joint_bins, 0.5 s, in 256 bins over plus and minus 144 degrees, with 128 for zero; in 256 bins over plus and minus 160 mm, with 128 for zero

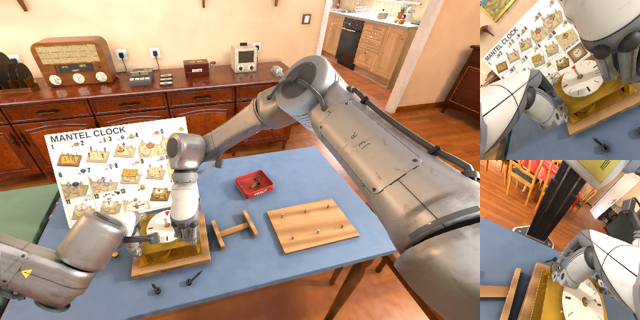R joints 97 27 -124 72 -23 72 46, 532 -14 98, -3 0 -100, -96 27 3, 8, tips 16 34 133, 17 68 135, 7 47 77, -11 43 69. L joints 94 52 -125 135 23 -69 129, 540 129 99, 3 1 -100, -100 -1 -3, 8, tips 16 -32 134, 17 -66 135, 7 -47 76, -11 -43 68. Torso joints 726. Base. Camera 140 -24 638, 76 -23 -61, -28 -96 0

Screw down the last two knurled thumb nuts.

128 142 126 153 137 83 162 0 128 130 128 128 127 127 128 128 124 128 129 124 130 135 124 112 114 183 89 0 128 128 128 128 128 128 128 128 124 128 127 125 128 128 128 128
